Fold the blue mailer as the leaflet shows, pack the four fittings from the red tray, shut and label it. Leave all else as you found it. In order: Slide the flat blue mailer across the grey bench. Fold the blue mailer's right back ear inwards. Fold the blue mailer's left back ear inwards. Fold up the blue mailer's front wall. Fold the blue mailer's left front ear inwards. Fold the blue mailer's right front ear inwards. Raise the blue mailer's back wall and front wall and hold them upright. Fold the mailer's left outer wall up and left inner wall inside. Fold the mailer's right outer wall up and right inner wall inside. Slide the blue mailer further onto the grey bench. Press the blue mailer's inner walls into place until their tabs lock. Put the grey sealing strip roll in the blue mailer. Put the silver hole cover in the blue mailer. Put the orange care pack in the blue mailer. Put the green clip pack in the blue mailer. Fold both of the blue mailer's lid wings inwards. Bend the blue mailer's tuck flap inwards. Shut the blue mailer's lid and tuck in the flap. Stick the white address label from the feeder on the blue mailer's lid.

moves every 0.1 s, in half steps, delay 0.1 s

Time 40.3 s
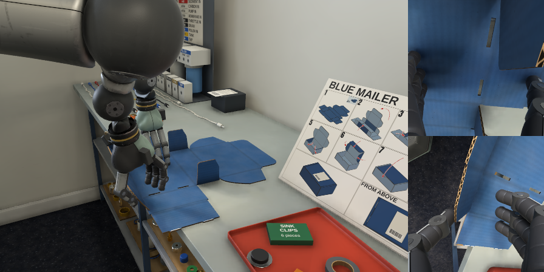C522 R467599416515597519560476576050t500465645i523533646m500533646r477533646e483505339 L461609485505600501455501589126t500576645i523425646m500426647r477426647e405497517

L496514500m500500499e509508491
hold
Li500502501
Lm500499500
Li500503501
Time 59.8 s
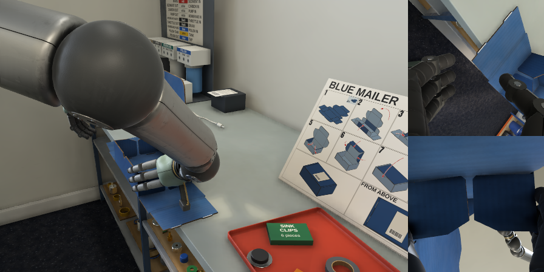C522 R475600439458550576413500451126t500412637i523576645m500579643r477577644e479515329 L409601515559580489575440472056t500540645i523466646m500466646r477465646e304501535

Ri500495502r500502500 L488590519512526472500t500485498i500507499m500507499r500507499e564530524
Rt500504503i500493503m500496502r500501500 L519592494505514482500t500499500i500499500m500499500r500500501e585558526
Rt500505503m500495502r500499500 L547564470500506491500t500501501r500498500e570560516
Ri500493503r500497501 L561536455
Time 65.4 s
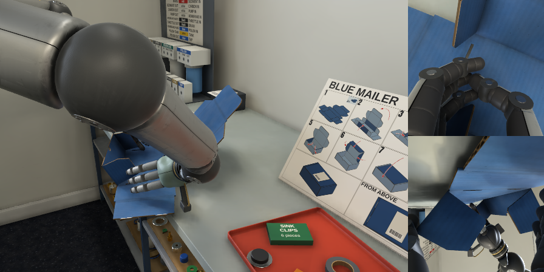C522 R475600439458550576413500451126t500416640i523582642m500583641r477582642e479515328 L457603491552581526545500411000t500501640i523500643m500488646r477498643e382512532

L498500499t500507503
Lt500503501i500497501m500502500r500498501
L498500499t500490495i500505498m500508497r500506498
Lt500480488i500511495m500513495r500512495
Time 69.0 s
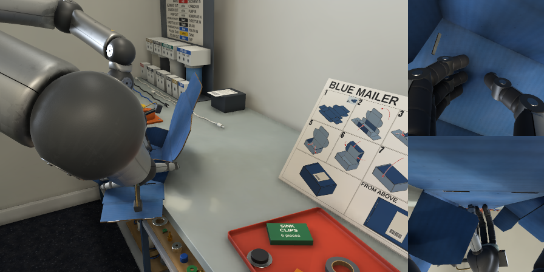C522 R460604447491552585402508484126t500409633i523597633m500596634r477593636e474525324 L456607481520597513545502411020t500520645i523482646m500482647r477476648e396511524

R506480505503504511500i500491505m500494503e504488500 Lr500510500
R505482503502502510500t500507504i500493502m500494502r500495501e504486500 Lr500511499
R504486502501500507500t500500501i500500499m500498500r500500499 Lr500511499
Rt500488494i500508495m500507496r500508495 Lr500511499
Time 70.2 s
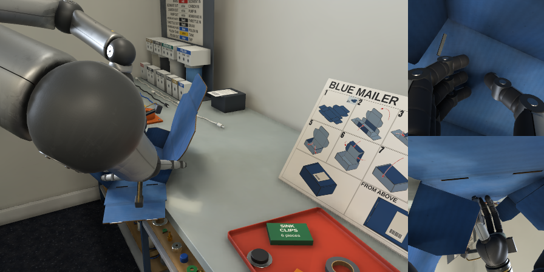C522 R462600447488550586401499487126t500397625i523601629m500601630r477599631e475522322 L456608481520597512545502411020t500520645i523482646m500482647r477488645e396511524

Rt500512510i500488507m500488507r500490506 Lr500501501
Rt500513510i500489507m500489507r500489507 Lr500500502
Rt500507506i500489507m500490507r500489508 Lr500499502
Rt500499499m500494504r500493505 Lr500498502
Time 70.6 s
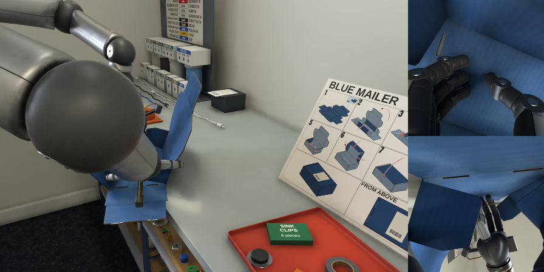C522 R462600447489550586401499487126t500407633i523590636m500589637r477588638e475522322 L456608481520597512545502411020t500520645i523482646m500482647r477487645e396511524

Ri500494504m500493504r500495503 Lr500497502
Ri500494504m500493504r500495503 Lr500497502
Lr500496502
Rt500506504i500497501m500499500r500498501 Lr500495503
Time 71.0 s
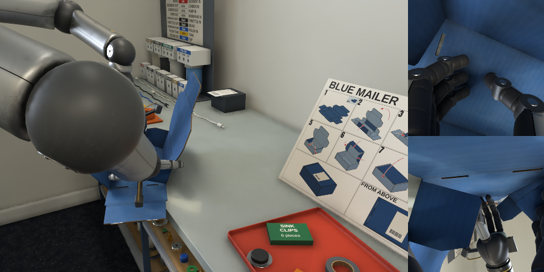C522 R462600447489550586401499487126t500405632i523583641m500581642r477581643e475522322 L456608481521597512545501411020t500520645i523482646m500482647r477486645e396511524

Lr500495503
Rt500507505i500499500m500500499r500499500 Lr500494503
Lr500494504
Lr500493504
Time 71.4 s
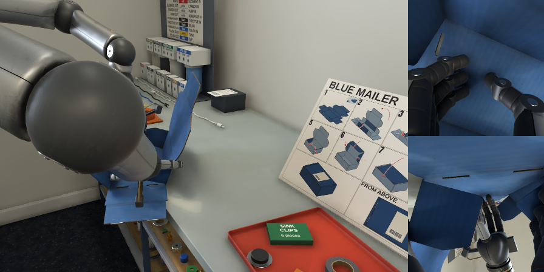C522 R462600447489550586401499487126t500408634i523581642m500580642r477579643e475522322 L456608481521597512545501411020t500520645i523482646m500482647r477485645e396512524

Rt500504503m500500501 Lr500493504
Lr500492504
hold
R497502496496494498500 L495516502r500491504
R499502488496488498500t500504502 L495520502
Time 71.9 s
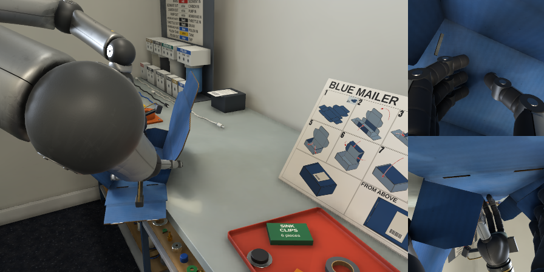C522 R462600447489549586401500488126t500409635i523581642m500581643r477579643e474522322 L456608481521597512545501411020t500520645i523482646m500482647r477484646e396512524

R503502481495486497500t500503502i500501500m500501499r500502499 Lr500490504
R507504479495486497500i500503498m500504497r500505497
R505504482495486497500t500497498i500508494m500509493r500511493 Lr500489505
R501502485495486497500t500500501i500505497m500506497r500507496 Lr500488505
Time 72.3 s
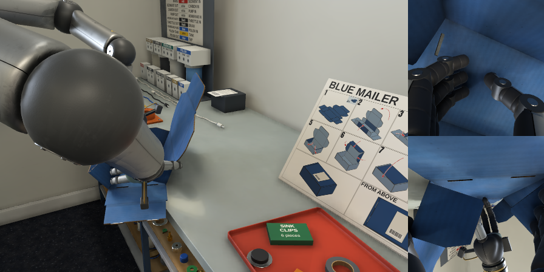C522 R463600443483552584402501479126t500411636i523582642m500581642r477580643e475519321 L456608481520597512545501411020t500520645i523482646m500482647r477485645e396512524

R499504488495488497500t500496498i500507496m500507496r500507496 Lr500487506
R498506490496488495500i500503498m500503498r500503498
R493506492496486495500t500495495i500506496m500505496r500506496 Lr500486506
R492506494495488497500t500501500i500498501m500498501r500499501 L495520502
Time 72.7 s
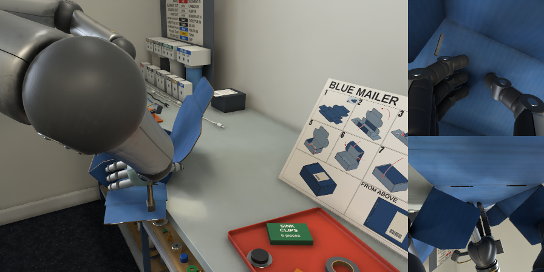C522 R463601440476555580405502470126t500408635i523589637m500589637r477589637e476517321 L456608481520597512545501411020t500520645i523482646m500482647r477484645e396512524

R490506497497492496500t500499499i500501499m500501499r500501499 Lr500485506
R487508500499498493500t500500499i500501499m500501499r500501499
R481508502498500490500t500496496i500506496m500506496r500506496 Lr500484506
R480508503498502490500t500500499i500502499m500502499r500502499
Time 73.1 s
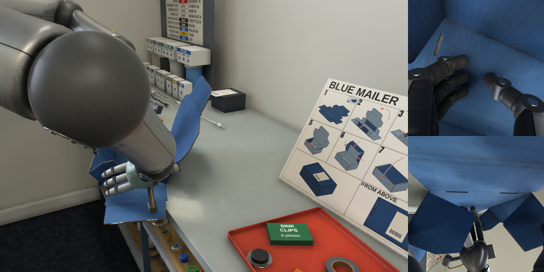C522 R462603439474558577407505464126t500405632i523590636m500590636r477591636e476516322 L456608481520597512545501411020t500520645i523482646m500482647r477484646e396512524

R480508503499502493500t500498498i500504498m500504498r500504498 Lr500484506
R480508503499502493500t500495495i500507496m500507496r500506496 Lr500483506
R482506504498502490500t500494493i500508494m500509494r500508494
R483506502498502490500t500495494i500506496m500506496
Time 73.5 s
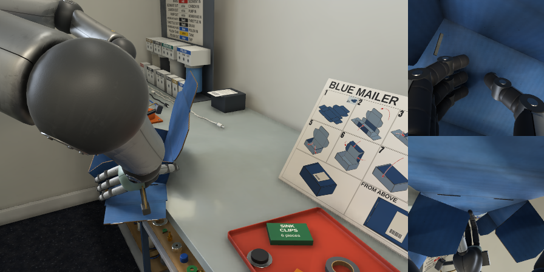C522 R458605439479560577407511466126t500400627i523596633m500596633r477596633e476518322 L456608480520597512545501411020t500520645i523482646m500482647r477484646e396512524

R483504502497502492500 Lr500482506
R483504502497502492500
R486502502499502493500t500495495
Lr500481506
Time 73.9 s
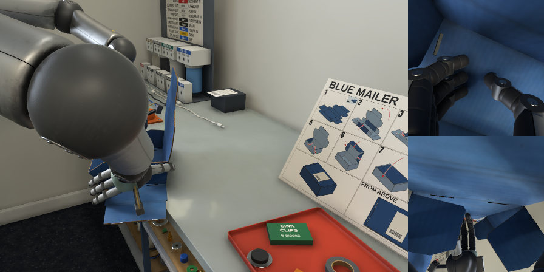C522 R456606439484562577407516468126t500399625i523602629m500602629r477600630e476519322 L457607480520597512545501411020t500520645i523482646m500482647r477483646e396512524

R496500503
hold
Rt500495495 Lr500481506
R495500509502506501500
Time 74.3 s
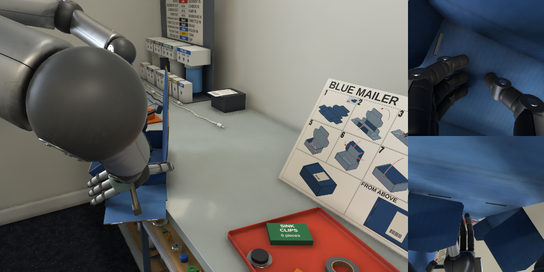C522 R455606439486562577407518468126t500398625i523602629m500602629r477600630e476519322 L457607480520597512545501411020t500520645i523482646m500482647r477483646e396512524

R493498517504514502500 Lr500480506
R489498521505516503500
R491496522505516503500e499518511
R491496522507516504500e499516511
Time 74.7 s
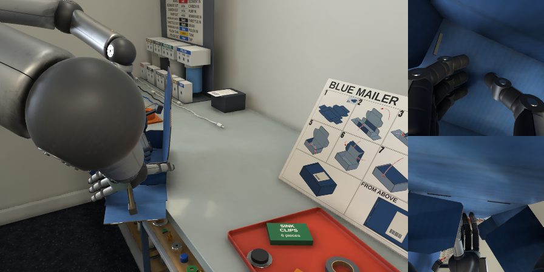C522 R455606442491560579404517477126t500397625i523602629m500602629r477600630e475522322 L457607480520597512546501411020t500520645i523482646m500482647r477483646e396512524

R492494523506514505500r500503498
R500490518507510508500 Lr500482505
R505486512506504510500
R505484507504502513500 Lr500487504
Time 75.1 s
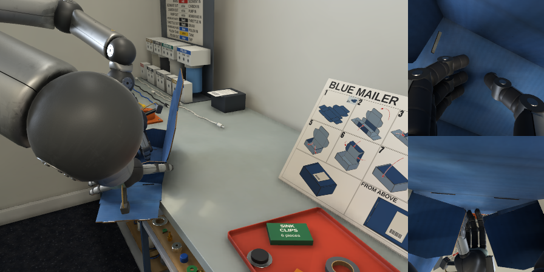C522 R454605445496556583402513487126t500397625i523602629m500602629r477603628e474525323 L456607480520597512545502411020t500520645i523482646m500482647r477477648e396511523

R507484504504500513500 Lr500488504
R507484504507500513500 Lr500489504
R507484504507500513500r500498501 Lr500490504
R504488505503500508500 Lr500491504
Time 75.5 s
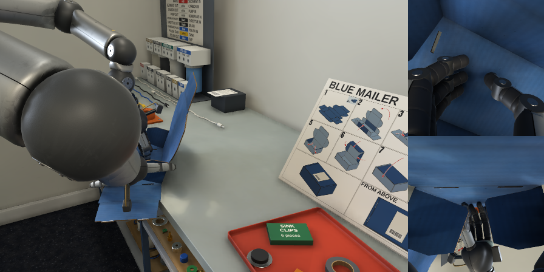C522 R455602445491552585401504487126t500398625i523602629m500602629r477604627e474524321 L456607480520597512545502411020t500520645i523482646m500482647r477477648e397511523

Rr500498501 Lr500492504
R499498502500500500500 Lr500493504
R499500502t500497496i500499501m500499501r500499500 Lr500494503
Rt500499499i500495504m500495504r500501500 Lr500494503
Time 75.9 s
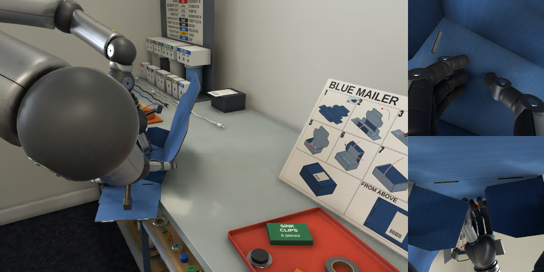C522 R456601445489550586401500487126t500398625i523602629m500602629r477600630e474523321 L456607481520597512545502411020t500520645i523482646m500482647r477478648e397511523

Rt500499499i500491505m500491505r500501499 Lr500495503
Ri500488507m500488507
Ri500489507m500489507r500500499 Lr500496503
Ri500490507m500502499r500501499 Lr500496503
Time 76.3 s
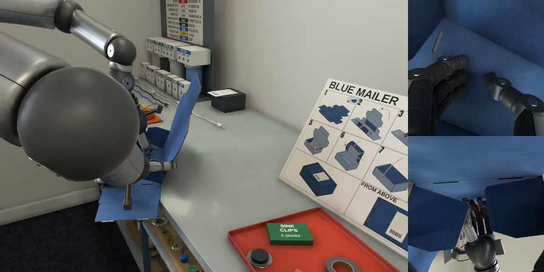C522 R456601445489550586401500487126t500397625i523592635m500594634r477600630e474523321 L456607481520597512545502411020t500520645i523482646m500482647r477478647e397511523

Ri500489507 Lr500497503
Ri500494504 Lr500498503
Rt500503503i500498501m500499500r500498502
Rt500505504i500497501m500498501r500497502 Lr500499503
hold
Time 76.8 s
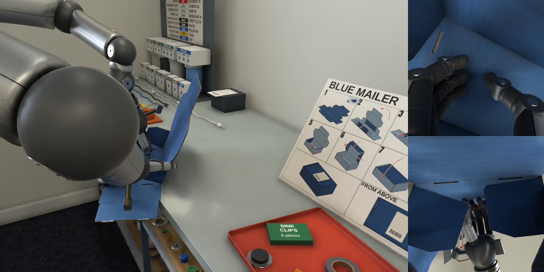C522 R456601445488550586401500487126t500397625i523586640m500596633r477600630e474523321 L456607481520597513545502411020t500520645i523482646m500482647r477479647e396511523

Ri500496502m500499501r500497502 Lr500499503
Ri500496502 Lr500500503
Rm500499501r500499501
Lr500501503
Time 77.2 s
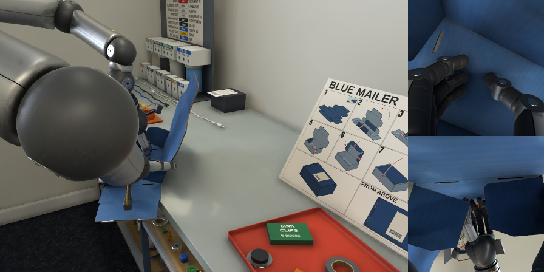C522 R456601445489550586401500487126t500399626i523586639m500594634r477598632e474523321 L456607481520597513545502411020t500520645i523482646m500482647r477480647e396511523

Rt500502502
R494500503500502500500t500501501i500499501r500499500
R487498502500506500500t500500499i500501500m500501500r500500499 Lr500501503
R485498503500508500500t500500499i500501499m500501499r500501499 Lr500501502
R482498504500508500500i500501499m500502499r500503498 Lr500502502
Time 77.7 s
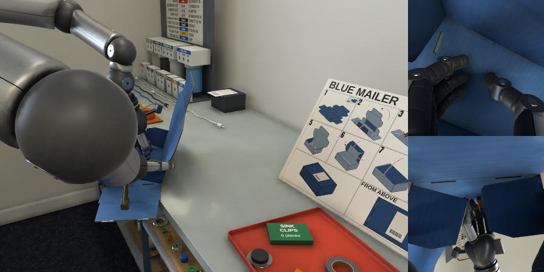C522 R455600445491550586401500490126t500399626i523587639m500594634r477596632e473524320 L456607481519597513545503411020t500520645i523482646m500482647r477480647e396511523

R482498504i500501499m500502499r500504498
R485500503i500503498m500504498r500505497
R485500503i500503497m500504497r500503498
R484500505i500499500m500499500r500498501 Lr500502502
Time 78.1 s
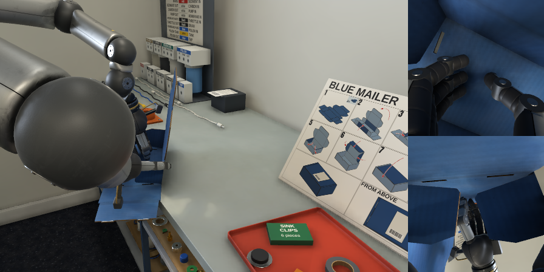C522 R452600446494550587400500493126t500399625i523588638m500598632r477601629e473526320 L456607481519597513545503411020t500520645i523482646m500482647r477481647e396511523

Rm500497501
R495502504t500500501i500499501m500501499r500501500 Lr500503502
R500502504t500504504i500498501m500501500r500500501
R503502504t500510508i500495503m500498502r500497503
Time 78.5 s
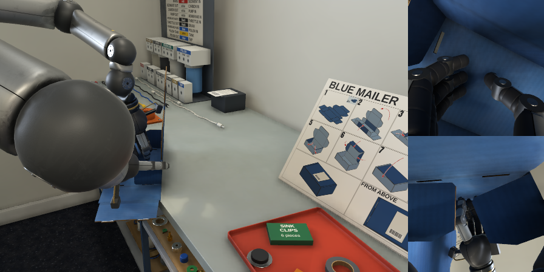C522 R451600446494550587400500493126t500398625i523588638m500598632r477601630e473526321 L456607481519597513545503411020t500520645i523482646m500482647r477481647e396511523

R503502504t500513510i500493503m500494504r500494504
R502500505t500513509i500494503r500495503
R502500505t500512508i500494503m500494504r500495503 Lr500504502
R502502505t500510507i500494503m500495503r500496502
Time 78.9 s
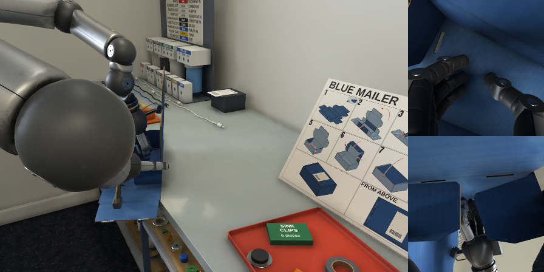C522 R452600446494550587400500493126t500405630i523583640m500595634r477595634e473526321 L456607481519597513545503411020t500520645i523482646m500482647r477481647e396511523

R502502505i500493504r500496502 Lr500504501
R502502505i500492504
Rt500508505i500491505m500495503r500496502
Rt500509506i500488506m500493504r500495503
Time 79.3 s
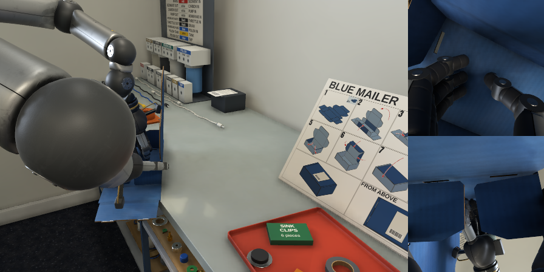C522 R453600446494550587400500493126t500408633i523581641m500591636r477591636e473526321 L456607481520597513545503411020t500520645i523482646m500482647r477481647e396511523

Rr500495502
Ri500489505m500495502r500496502 Lr500504502
Rt500508505m500496501r500497501
Rt500508505i500490504r500498501
Lr500505501
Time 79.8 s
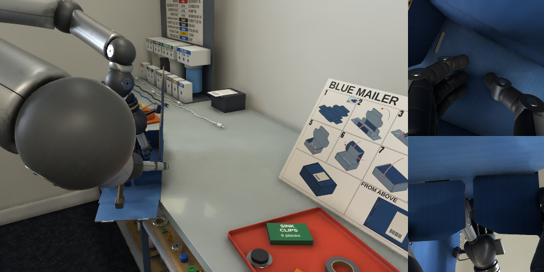C522 R453600446494550586400500493126t500410634i523578644m500582640r477584639e473526321 L456607481520597513545503411020t500520645i523482646m500482647r477481647e396511524

hold
Rt500507505i500489504
hold
Rm500500501r500499500 L496518495497498489500
R498500504t500508505i500489505m500499501 L493510496496498482500
R497500501i500488505r500499500 L493506496498500478500
Ri500487505m500498501r500499501 L492502498498500478500
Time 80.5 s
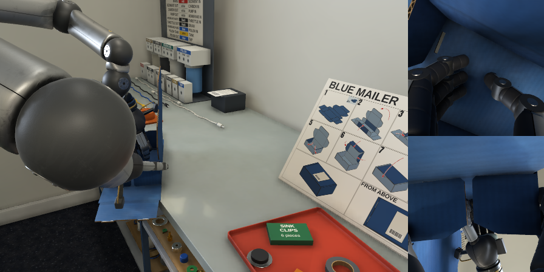C522 R453600446494550586400500493126t500411636i523577644m500582641r477583640e473526321 L456607482525596513545500411020t500520645i523482646m500482647r477481647e394512525

R505500498500496500500r500498501 L497502494498496483500r500505501
R517500493500492500500i500487505 L504504488498490490500
R523502490501488498500i500487505m500499501 L507504486498488495500r500504500
R524502488501488498500i500486505 L508506484499488497500
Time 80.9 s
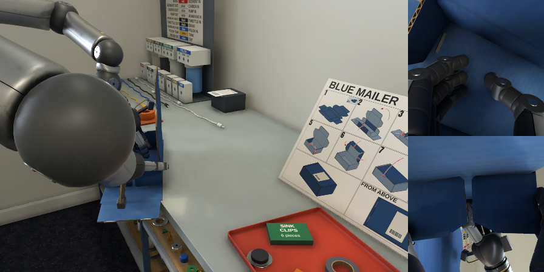C522 R454600445491550586400499490126t500411636i523576645m500580641r477581641e473524320 L456606481534593514548496412020t500520645i523482646m500482647r477484648e391513527

R525500486498486499500m500499501 L507506483499486497500r500501499
R528500485498484499500t500507504i500485505r500499501 L507504481499484497500r500500499
R531502484500484500500 L510504480498484499500r500498500
R532502485501484498500i500484505m500499500 L510502480498482499500
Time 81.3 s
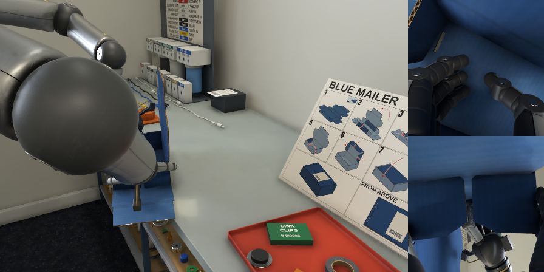C522 R460600443483550585402500480126t500411636i523576645m500579642r477581641e474521319 L458606478533593517556495417020t500520645i523482646m500482647r477486646e395514524

R531500484501482498500e511480513 L509502482501482498500r500497501e533500472
R531500484500482500500 L509502482501482498500e534496468
R532502487498482499500i500484505r500499500 L509502482501482498500r500496501e534492470
R529502488499484497500t500510506i500480506m500497502r500496502 L509502482501484498500r500495501e532492469
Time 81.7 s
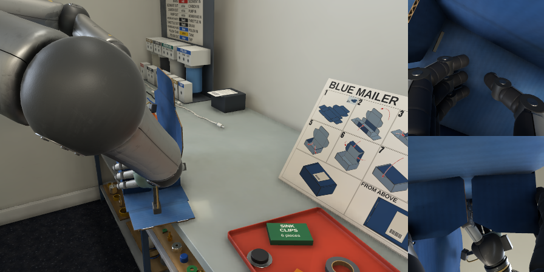C522 R467600439472550582405500468126t500411636i523576645m500578642r477580642e476517320 L460606474530593520567495426020t500520645i523482646m500482647r477485646e402514518

R526502489501486498500 L508502484501486498500r500495501e528492472
R522502489500486500500t500511506i500480507m500497502 L506502485500488500500r500495501e525490474
R521502490498488499500t500512507i500482505m500495503r500498502 L506502488500488500500e524488476
R520502492499488497500t500510506i500486504m500497502r500500501 L506500489499488497500i500499500r500495501e519486481
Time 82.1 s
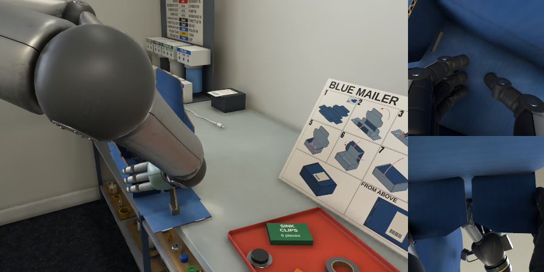C522 R473600437463549579410500457126t500411636i523575646m500577643r477577643e477515324 L462607470528593524574495433020t500520645i523482646m500482647r477483646e409511512

R512502495t500508505i500489503m500499501r500501500 L488474494495496493500t500504500i500496500m500496500r500491502e500460509
Ri500490503 L466440500488506489500t500508500i500492500m500493500r500487501e475418543
R498502499t500510506i500487504m500495502r500498501 L456412506484508487500t500511500i500490500m500490500e453412561
Rt500513507i500483505m500490504r500493503 L458400512487506491500t500512499i500489500m500489499r500492499e440430559
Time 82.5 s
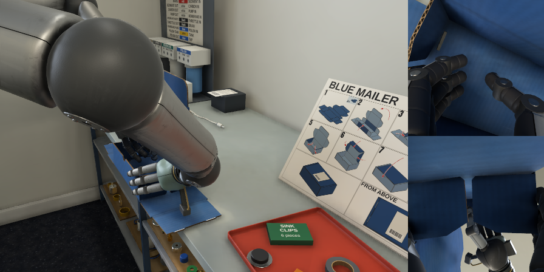C522 R476600436459550576412500453126t500411637i523576645m500579644r477578643e478513326 L460601469531593520576489436026t500522645i523479647m500479647r477475647e409501513

L454418528488504494500t500511500i500489500m500489500r500493500e426452565
Rt500512506i500486504m500492503r500495502 L443448549486500493500r500495500
Rt500510506i500489503m500495502r500498501 L432472566484496492500
Rt500509505i500491503m500498501r500499500 L422486577484494492500t500502500m500498500e340522582
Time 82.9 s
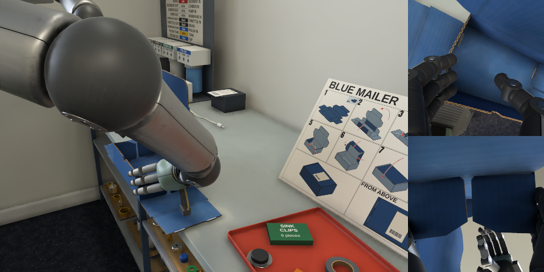C522 R476600435459550576412500453126t500411637i523575645m500576644r477576644e478513326 L450583475538592510573477435050t500534645i523467647m500467647r477466647e391490529

Rt500508505i500492503m500500501r500501500 L418492579485492490500
Rt500507504i500493502m500501500r500502499 L420498576485492490500
Ri500493502r500503499 L419516569484494487500
Rt500506504i500494502m500499500 L420536558482496482500
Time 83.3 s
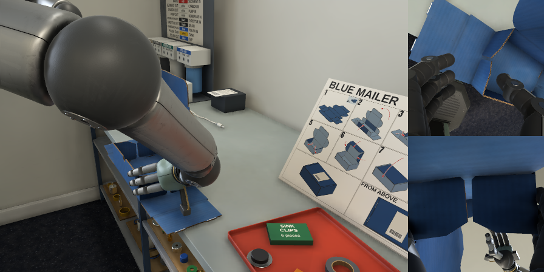C522 R476600436459550576412500453126t500411637i523576645m500579643r477578644e478513325 L433581492544590501574464443054t500536645i523465647m500465647r477465647e352495543

Ri500493503r500503499 L418548554483496480500
Rm500498501r500502499 L418552554484496478500
Rm500499501 L429560554487498477500
Rt500507504i500491503m500497502r500499500 L446574553489502478500
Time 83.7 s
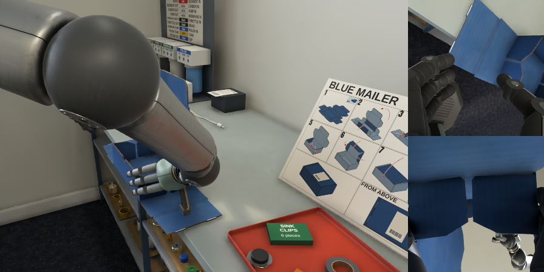C522 R476600436459550576412500453126t500410637i523577644m500580643r477581643e478513326 L415591504557582492569447451054t500536645i523465647m500465647r477465647e310500537

Rt500508504m500496502 L457588552490504479500
L463594550492504480500
Rm500495502 L474566532496502487500
Rt500509505i500488504m500492503r500498501 L487526511498502495500
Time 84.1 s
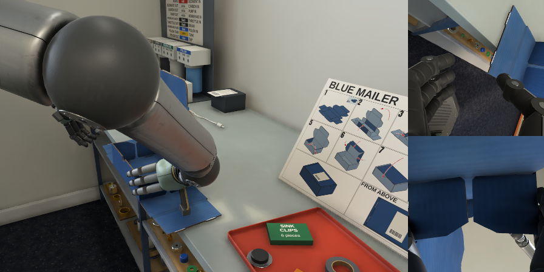C522 R476600436459550576412500453126t500411637i523577644m500580643r477580643e478514326 L406609516568571485559434454054t500536645i523465647m500465647r477465647e304501535

Rt500511506i500485505m500488504r500495502
Rt500513507i500483506m500487505r500494503
Rt500512507i500485505m500490504r500496502
Rt500511506i500489504m500492504r500499501
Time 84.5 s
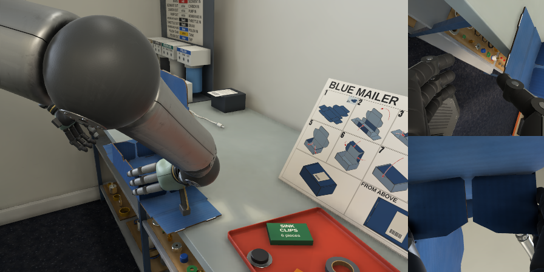C522 R476600436459550576412500453126t500411637i523576645m500577644r477577644e478513326 L404612518570570484557432454054t500536645i523465647m500465647r477465647e306502535

Rt500509505i500491503m500496502r500501500 L502500496
Rt500508505i500492503m500499501
Rt500507504i500493502m500499500 L502500496
Ri500494502m500499500r500501499
